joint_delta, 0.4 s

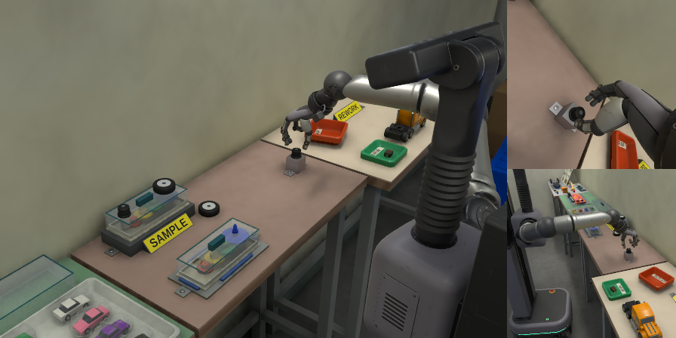R joints 133 52 47 82 -70 -51 9, 596 -256 79, 0 0 -100, 97 23 0, 37, tips 13 15 104, 20 64 106, 5 64 105, -8 34 55. Torso joints 547. Base. Camera -283 669 712, 65 -58 -49, -66 -75 1

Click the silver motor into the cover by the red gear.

R489505487515488526510501t500500501i500500500m500501501r500500500
